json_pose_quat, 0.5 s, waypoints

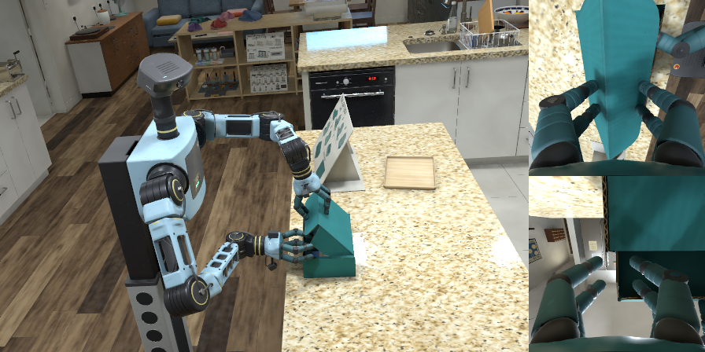R 450 -124 1030, 100 -2 -7, 2 100 -1, 33, tips 18 -25 131, 19 24 131, -19 30 131, -19 -24 131. L 480 -13 1088, 25 0 -97, -97 2 -25, 49, tips 18 34 130, 19 -31 131, -19 -31 131, -19 34 130. Base. Camera 480 -1425 1969, -10 88 -46, 99 5 -10
{"right": {"position": [0.450, -0.124, 1.030], "rotation": [0.683, 0.006, 0.730, -0.009], "gripper": 0.033, "thumb": [0.018, -0.025, 0.131], "index": [0.019, 0.024, 0.131], "middle": [-0.019, 0.030, 0.131], "ring": [-0.019, -0.024, 0.131]}, "left": {"position": [0.480, -0.013, 1.088], "rotation": [0.088, -0.694, 0.709, -0.089], "gripper": 0.049, "thumb": [0.018, 0.034, 0.130], "index": [0.019, -0.031, 0.131], "middle": [-0.019, -0.031, 0.131], "ring": [-0.019, 0.034, 0.130]}, "base": [0.000, 0.000, 0.000]}

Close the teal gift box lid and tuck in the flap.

{"right": {"position": [0.443, -0.198, 1.038], "rotation": [0.583, 0.058, 0.808, 0.062], "gripper": 0.097, "thumb": [0.018, -0.058, 0.131], "index": [0.019, 0.058, 0.131], "middle": [-0.019, 0.060, 0.130], "ring": [-0.019, -0.058, 0.131]}, "left": {"position": [0.482, -0.012, 1.085], "rotation": [0.091, -0.694, 0.709, -0.092], "gripper": 0.050, "thumb": [0.019, 0.034, 0.131], "middle": [-0.019, -0.031, 0.130], "ring": [-0.019, 0.033, 0.131]}}
